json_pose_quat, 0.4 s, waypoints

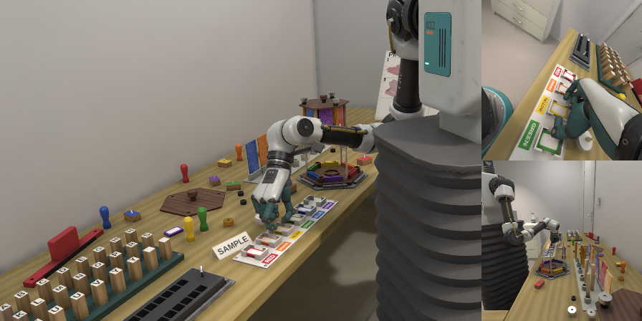R 338 -211 20, -9 10 -99, 74 67 0, 24, tips 17 19 107, 16 73 108, 6 44 71, -10 40 62, -22 41 56. Base. Camera 569 819 546, -14 -94 -32, -98 18 -10
{"arm": {"position": [0.338, -0.211, 0.020], "rotation": [0.062, -0.402, -0.913, -0.029], "gripper": 0.024, "thumb": [0.017, 0.019, 0.107], "index": [0.016, 0.073, 0.108], "middle": [0.006, 0.044, 0.071], "ring": [-0.010, 0.040, 0.062], "little": [-0.022, 0.041, 0.056]}, "base": [0.000, 0.000, 0.000]}

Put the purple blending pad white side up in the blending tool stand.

{"arm": {"position": [0.338, -0.211, 0.036], "gripper": 0.022, "thumb": [0.017, 0.021, 0.107], "middle": [0.006, 0.044, 0.074], "ring": [-0.010, 0.039, 0.065], "little": [-0.022, 0.040, 0.058]}}
